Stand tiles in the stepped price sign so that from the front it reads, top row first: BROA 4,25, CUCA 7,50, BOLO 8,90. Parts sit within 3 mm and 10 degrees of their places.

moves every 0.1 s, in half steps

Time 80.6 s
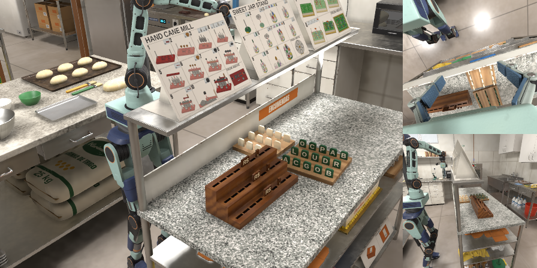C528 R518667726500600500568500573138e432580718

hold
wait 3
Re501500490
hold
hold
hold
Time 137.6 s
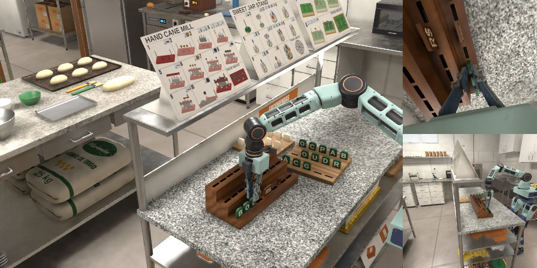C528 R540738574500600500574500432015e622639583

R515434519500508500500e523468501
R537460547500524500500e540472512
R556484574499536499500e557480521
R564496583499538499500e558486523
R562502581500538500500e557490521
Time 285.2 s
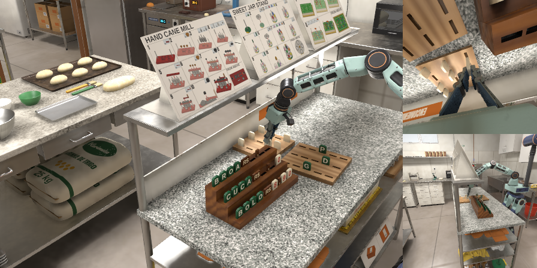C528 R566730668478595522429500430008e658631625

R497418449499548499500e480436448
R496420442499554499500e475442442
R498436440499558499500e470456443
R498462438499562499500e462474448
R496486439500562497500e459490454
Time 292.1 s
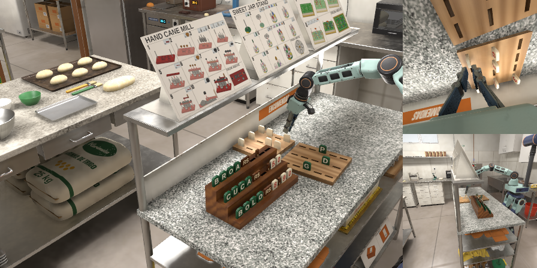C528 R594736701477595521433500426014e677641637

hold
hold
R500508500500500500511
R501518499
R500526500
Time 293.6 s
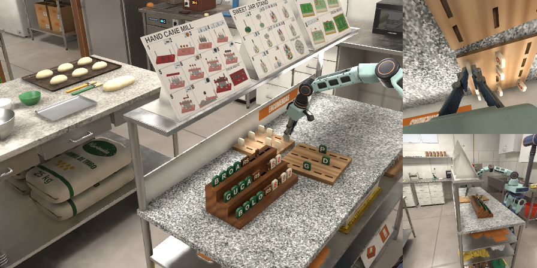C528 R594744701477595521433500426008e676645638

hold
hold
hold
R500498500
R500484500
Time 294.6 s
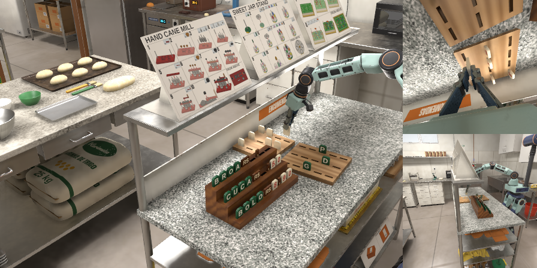C528 R592728695479595523425500434008e676634634

R457460407499546499500e456432451
R458464406499546499500
R457464407499548499500
R457464404499548499500
R456464403500548500500
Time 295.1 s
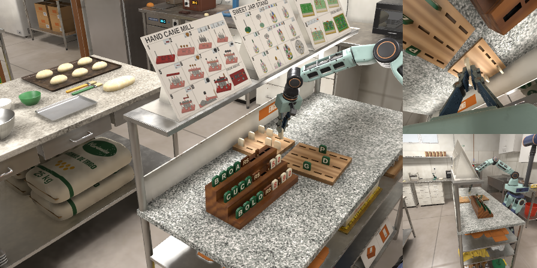C528 R580717669492595530404500472008e662618619

R457466407500548500500e446480446
R457470407499548499500e446492452
R457474404499550499500e443500452
R456482403500550500500
R454490401500550500500
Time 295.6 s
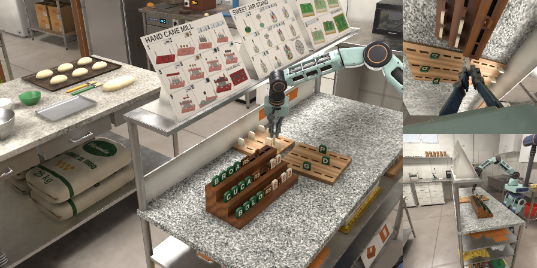C528 R568710643506595530402500519008e647616604

R454494401499550499500
R454494401500550500500
R454494398500550500500
R457496404500548500500e443546454
R466518426500538500500
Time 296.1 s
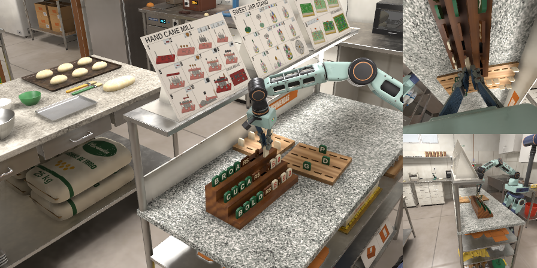C528 R555709616519595524420500560008e629625590

R477540448499528501500
R487552471499514501500
R496548493
R499540501
R500530503
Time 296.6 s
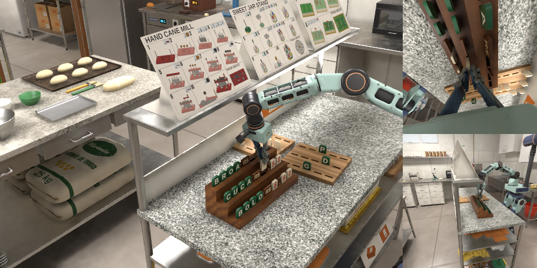C528 R553721611521595522426500567008e624633587

R500520500
R500512500
R500506500
R500506500
hold
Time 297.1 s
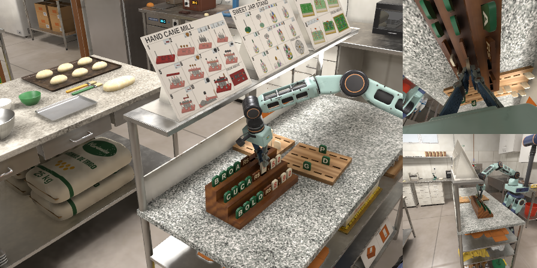C528 R553724611521595522426500567008e623634587

hold
R500500500
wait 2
R501502501
R501506501
R501508501
R501510501
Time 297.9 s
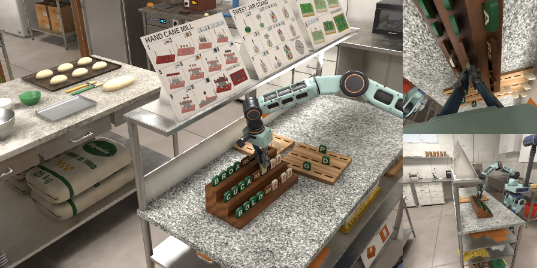C528 R553726611521595522426500567008e623635588

R500510500
R500512500
R500512500
R500512500
R500510500
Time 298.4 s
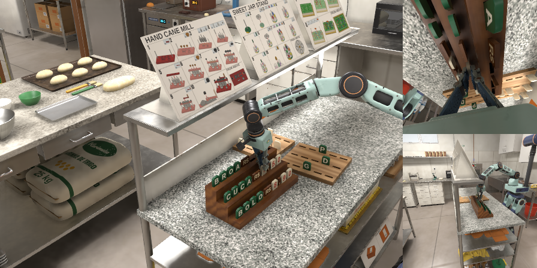C528 R553729611521595522426500567008e623636588

R500508500
R500504500
R500502500
hold
hold
R500500500500502500510
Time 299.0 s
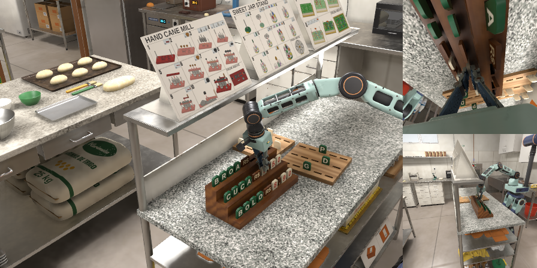C528 R553729611521595522426500567008e623636588

R500500500500502500506
R500500500500500500500
hold
R500492500
R500478500
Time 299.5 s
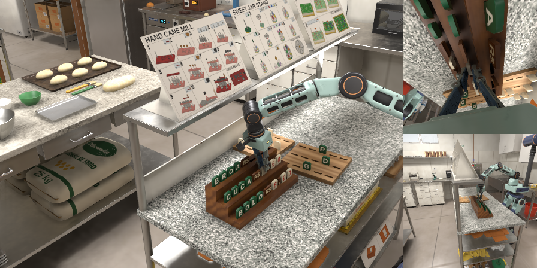C528 R554728611521595522426500568014e623636588

R501456501
R500434503500498500500
R505428520501492499500e517472507
R513440553503478497500
R518460583504466496500
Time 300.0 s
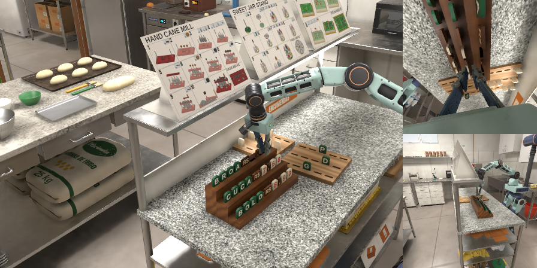C528 R555712619519595526419500559014e627629589

R520484595504460496500
R522502599506458497500
R520514603506456497500
R521518602506456497500e539492546
R520522597507458499500e540494547
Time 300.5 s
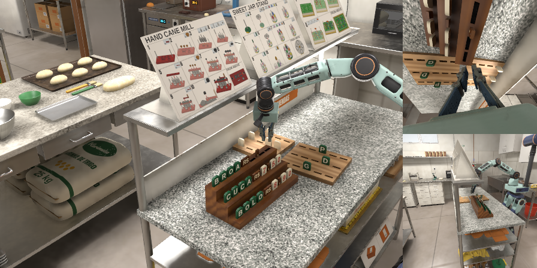C528 R561714647509593536402501521014e636624600

R520522597507458502500
R519520596507458502500
R522520599506458500500
R522522599506458500500
R520522600507458502500
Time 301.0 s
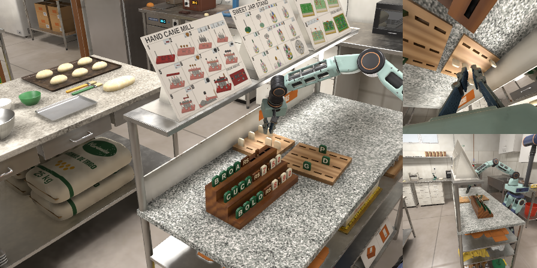C528 R567720674493591542402501482014e647625612

R519522599508456503500e551520554
R520520597507456505500
R523522600505458503500
R520522600505458503500
R517522597507458505500
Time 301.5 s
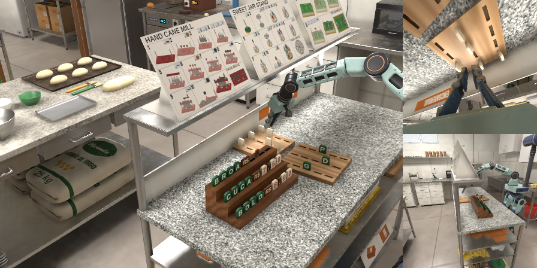C528 R572727701474588540417500444014e659634627

R519518596505458506500
R518514586505462506500
R515518565504472504500
R507530532503486503500
R501534510
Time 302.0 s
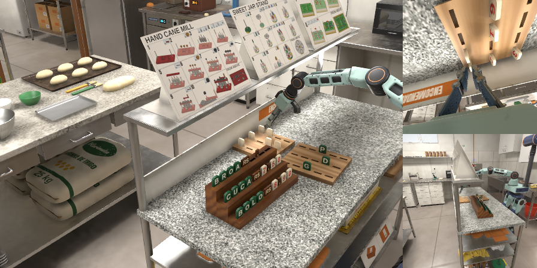C528 R576733717462586533433499425014e666652636

R499526501503500500500
R500514500
hold
hold
hold
R500510500500500500511
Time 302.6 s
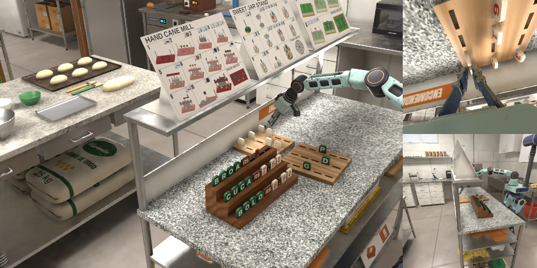C528 R576735717462586534433500426014e666654636

R500520500
R500528500
R500530500
R500528500e500520503
R500520500e505518503
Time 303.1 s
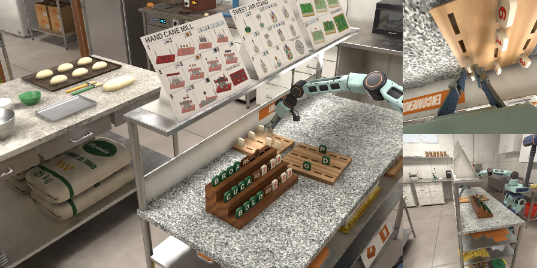C528 R576742717462586534433500425025e665658637

R501512501e501510501
R500506500
hold
hold
hold
R500500500500500500475
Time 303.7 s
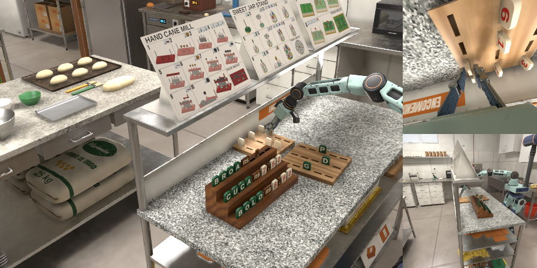C528 R576744717462586534433500425025e665659637

hold
hold
hold
hold
hold
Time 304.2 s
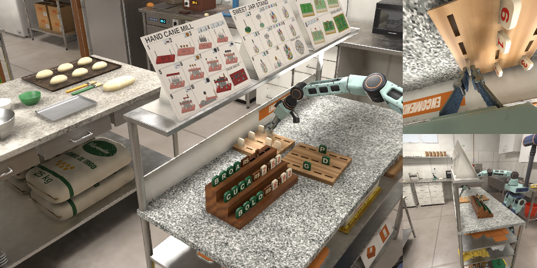C528 R576744717462586534433500425008e665659637

hold
hold
R500490500
R500476500
R501454499
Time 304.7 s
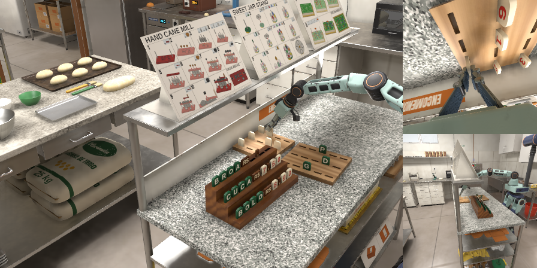C528 R576740717462586534433500426008e666658637

R500434494500502500500
R493430474500514500500
R484446437497536500500
R481462410497550500500e463400450
R483468403497556500500
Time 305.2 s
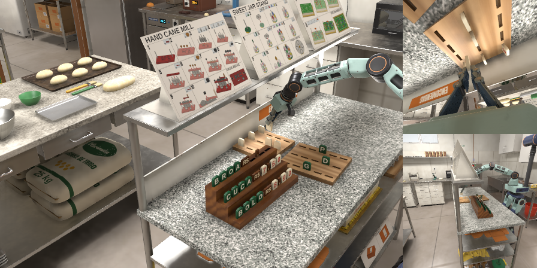C528 R573726703472586543415499447008e663637630

R485470406497556500500
R482470406497558500500
R481470404499558501500
R480470400499558501500
R480470400500558500500e441496443
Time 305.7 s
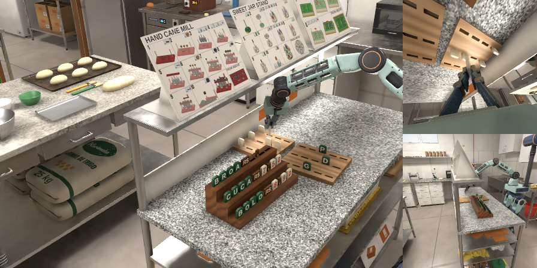C528 R568717677496586551400496498008e647623611

R480472400500558500500
R481472401499558501500
R481472401499558501500
R480474403500556500500
R481476410500552500500
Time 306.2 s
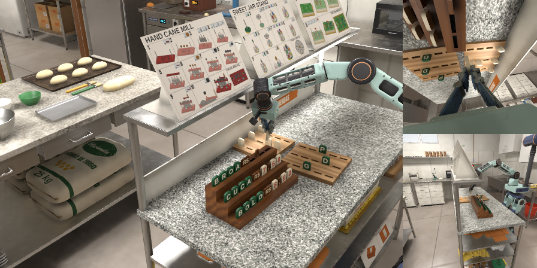C528 R564710653519586548411494545008e632626596

R484486423500544500500
R490502441500534500500
R493516463500522500500
R497524481
R500522494497502500500
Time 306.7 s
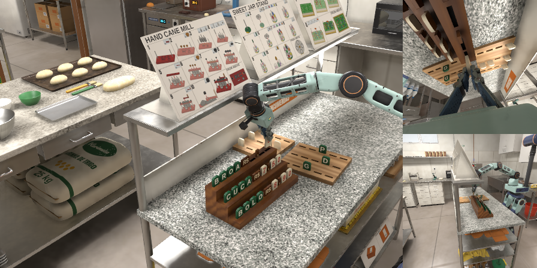C528 R561711639531586542426494567008e624635589

R499516499
R499510501500500500500
R500508500
R500504500
hold
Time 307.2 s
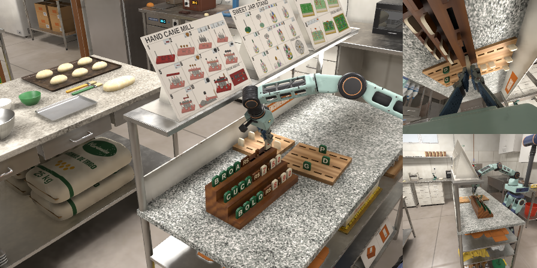C528 R561713639531586541426494567008e623637589

R500502500
hold
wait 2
R500502500
R501504501
R501508501
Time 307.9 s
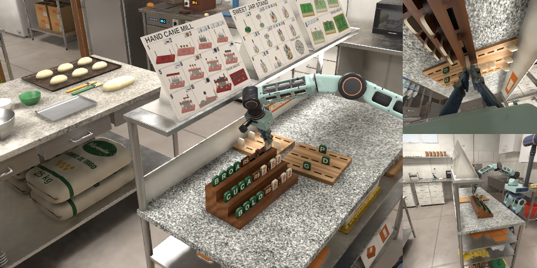C528 R561714639531586541426494567008e623637590

R501510501
R500510500
R500510500
R499512499
R500512500
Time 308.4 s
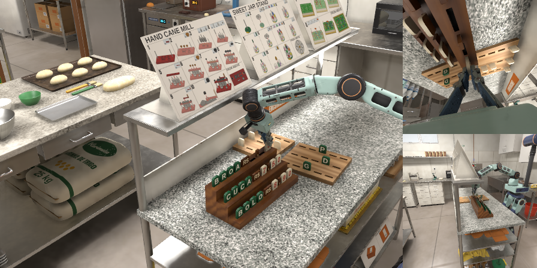C528 R561717639531586541426494567008e623638590

R500512500
R500508500
hold
hold
R500504500500500500510
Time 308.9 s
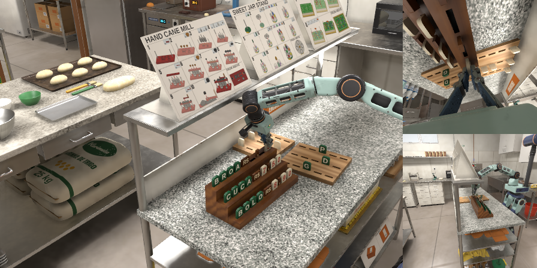C528 R561718639531586541426494567008e623638590

R500504500500500500507
R500504500
hold
R500492500
R500478500
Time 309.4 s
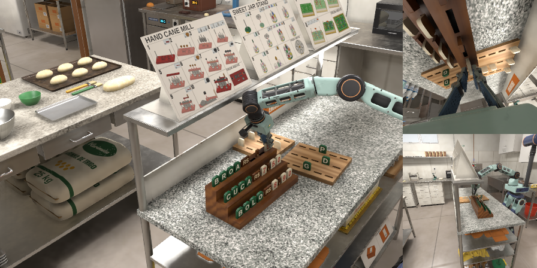C528 R561718639531586541426494567015e623638590

R500456500
R501434501e510478502
R505440520500488500500
R514480557502466496500
R519514587503450495500
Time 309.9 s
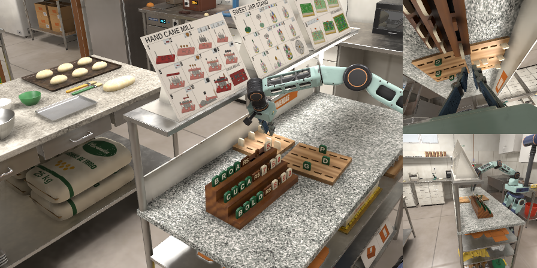C528 R563707647525585547416495554015e627630592

R522528599504444496500
R520528603506442497500
R514526603506442497500
R509528602506444497500e554486551
R507528601506446497500
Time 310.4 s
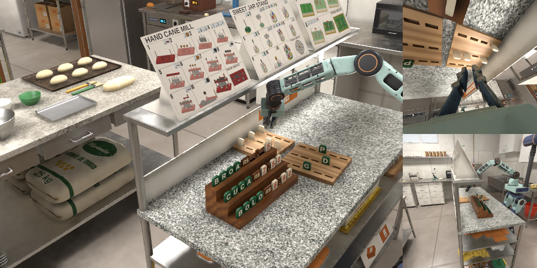C528 R567715675500582558400497504015e641622604

R507526604506444500500
R503526605506444500500
R500526605507446502500
R497528605507448502500
R496526606505448503500
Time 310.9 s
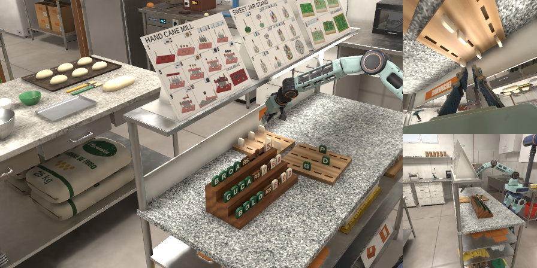C528 R568722703472579555411500455015e653628620

R493524606505448503500e564596583
R493524603507452505500e556618574
R495528590507460505500e533624548
R499534565504472504500
R501542534503486503500
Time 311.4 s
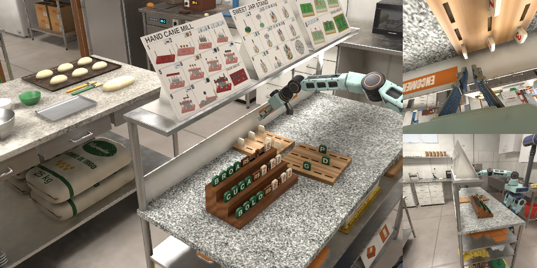C528 R567730725452576543433500426015e663658636

R501540513
R499528501
R499514501
hold
R500502500
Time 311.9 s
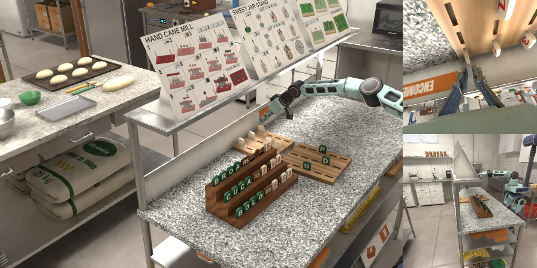C528 R566736726451576544434500425015e662663636

hold
hold
R500508500500500500510
R500518500
R500528500
R500532500
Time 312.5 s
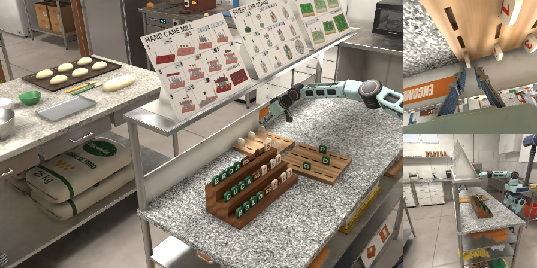C528 R566740726451576544433500425025e662666636

R500528500
R499520499
R499510499
R500504500
hold
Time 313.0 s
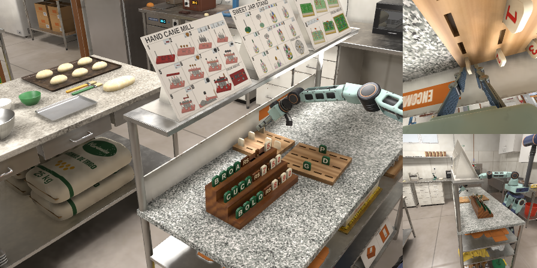C528 R566744726451576544433500425025e661669635

hold
hold
R500500500500500500475
hold
hold
hold
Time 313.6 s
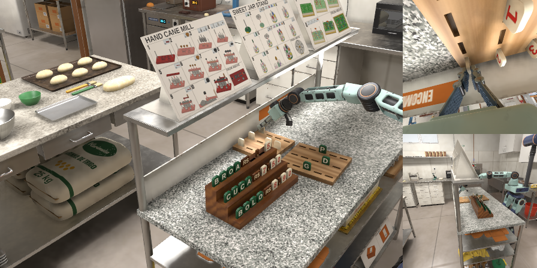C528 R566744726451576544433500425008e661669635

hold
hold
R500490500
R500476500
R500454497
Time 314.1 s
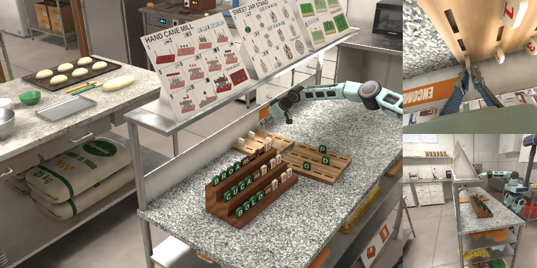C528 R566740726451576544433500425008e661667635

R500434494499502501500
R497434479499512501500
R496458450497526500500
R495482429497538500500
R500490419497544500500
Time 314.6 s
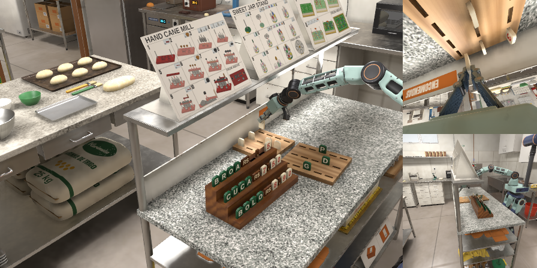C528 R565729714460575552419499441008e660644631

R500492416497548500500
R499494412497552503500
R496492412499552501500
R497492416499548501500
R497494428499542501500
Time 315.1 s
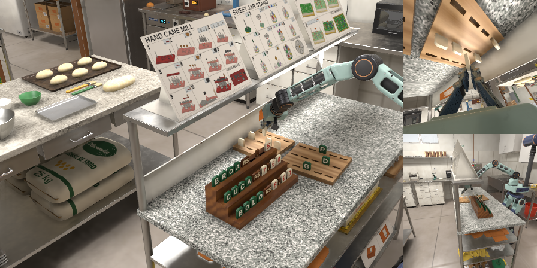C528 R566726692485575564402495482008e642628610

R497500446497530500500
R496500463499520499500
R498500480500512500500
hold
hold
